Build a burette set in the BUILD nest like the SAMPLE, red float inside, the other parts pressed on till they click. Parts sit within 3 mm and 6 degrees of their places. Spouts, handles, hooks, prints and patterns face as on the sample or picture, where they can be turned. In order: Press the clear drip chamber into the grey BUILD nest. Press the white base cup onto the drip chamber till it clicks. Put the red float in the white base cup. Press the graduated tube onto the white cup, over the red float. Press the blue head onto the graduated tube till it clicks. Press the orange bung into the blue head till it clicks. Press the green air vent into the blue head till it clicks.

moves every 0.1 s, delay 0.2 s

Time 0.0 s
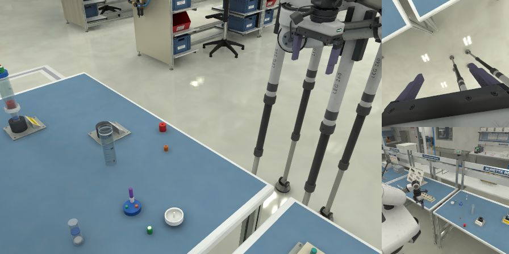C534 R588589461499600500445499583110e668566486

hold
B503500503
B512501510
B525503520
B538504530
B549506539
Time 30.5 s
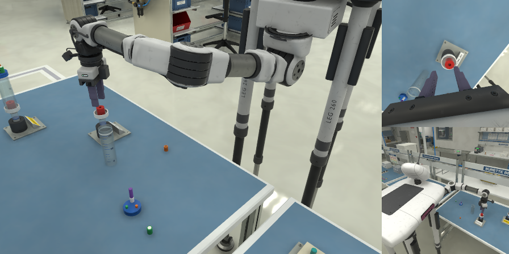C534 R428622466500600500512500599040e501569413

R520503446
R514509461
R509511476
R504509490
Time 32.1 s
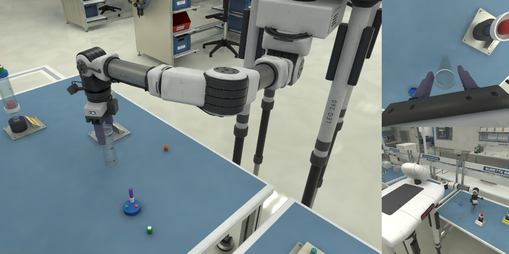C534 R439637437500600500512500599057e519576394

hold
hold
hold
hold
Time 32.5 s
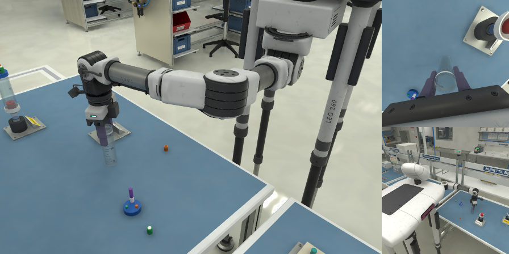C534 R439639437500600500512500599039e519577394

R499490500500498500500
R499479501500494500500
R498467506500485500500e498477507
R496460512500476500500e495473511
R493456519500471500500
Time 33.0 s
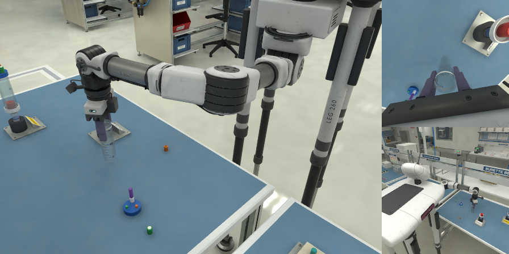C534 R439633437500600500506500600039e519575394

R491458524500470500500
R489461528500471500500
R488465531500471500500
R487470535499471500500
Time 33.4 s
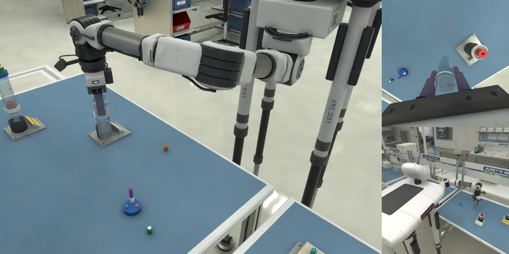C534 R436615446500600500465500594039e516564400

R486475538499470500500e478489529
R485484541500471500500e475500528
R486494540500473500500
R489505530500478500500
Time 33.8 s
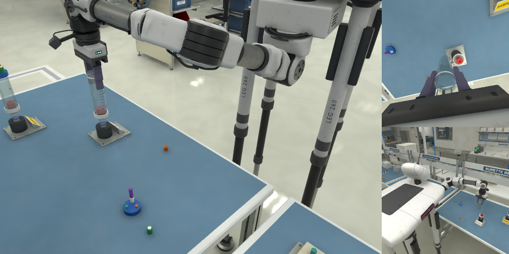C534 R430603461500600500430500571039e508557412

R494510518500485501500
R497509507500492501500
hold
hold
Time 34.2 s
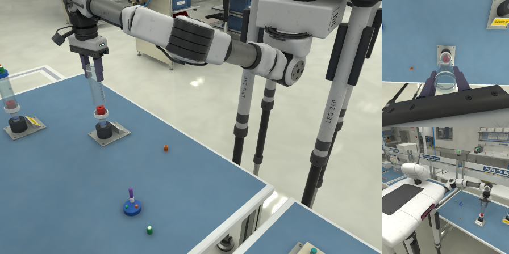C534 R426605472500600500413500549039e501557420

hold
R500500500500492500500
R500500500500483500500
R500500500500474500500
R500499500500469500500e500501499
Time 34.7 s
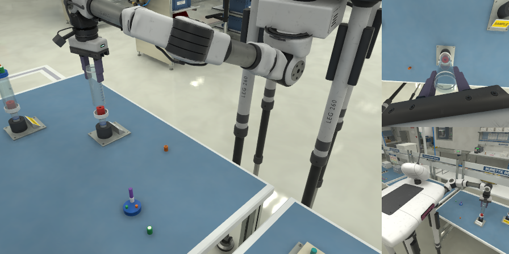C534 R426606472500600500411500545039e500557421

R500500500500467500500e499506498
R500500500500466500500
R500500499500466500500
R500499500500467500500
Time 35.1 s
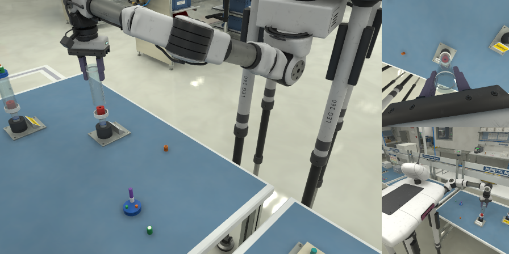C534 R426606472500600500400500505039e500558421

R500500500500472501500e499504498
R500500500500478501500
R500501499500487500500e498506498
hold
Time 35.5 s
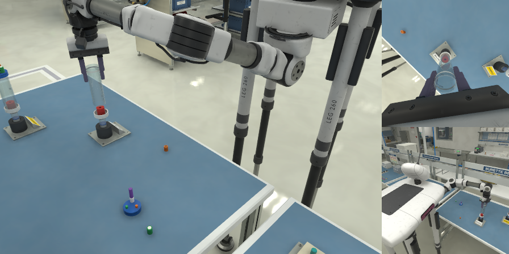C534 R426605472500600500408500460039e500557421

hold
hold
R501506501500501500500
R501513501500502500500
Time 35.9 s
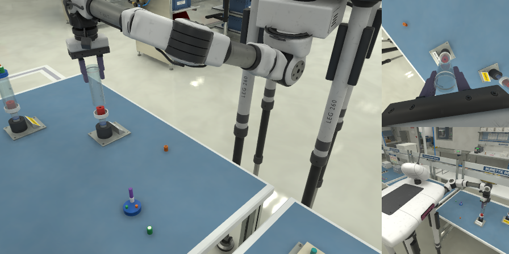C534 R426606472500600500413500450039e500559420

R500517500500503500500
R500516500
R500513500
R500510500500501500500
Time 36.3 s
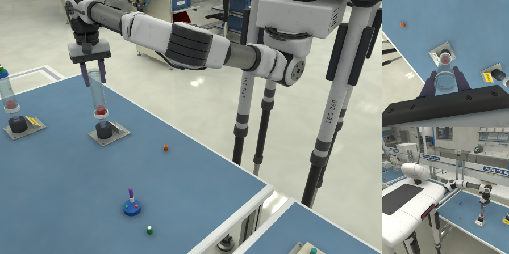C534 R426610472500600500412500452039e500561419

R500508500
R500507500
R500507500
R500508500
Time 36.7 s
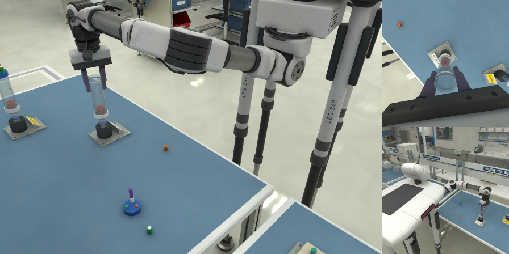C534 R426615472500600500412500453039e499563418

R499510500
R499513499
R499516499
R499519499
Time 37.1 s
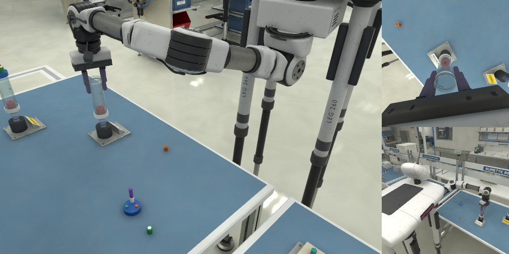C534 R426615472500600500412500453039e499563418

hold
hold
R499511499
R499504500
R500501500
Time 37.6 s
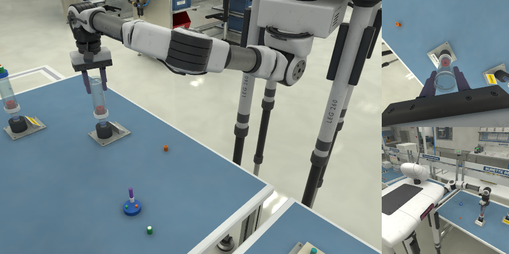C534 R426616472499600500412499453039e499563418

R500499501
R500498501
hold
hold
R500499500500500500516
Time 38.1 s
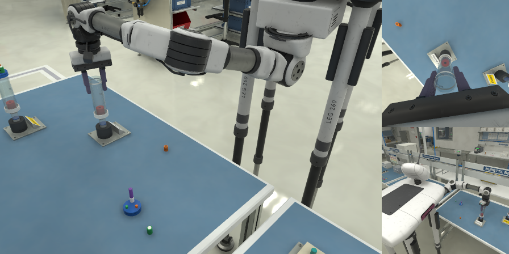C534 R426616472500600500412500453039e499563418

hold
hold
R500500500
hold
hold
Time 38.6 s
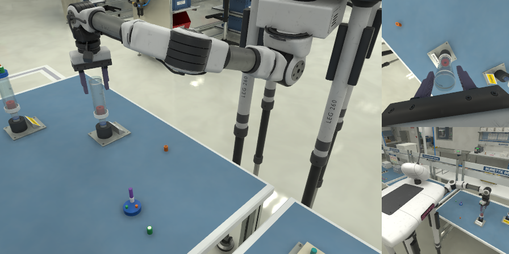C534 R426615472500600500412500453055e499563418

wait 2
R500489500
R500477500
R501464498500502500500
R504462492500505500510
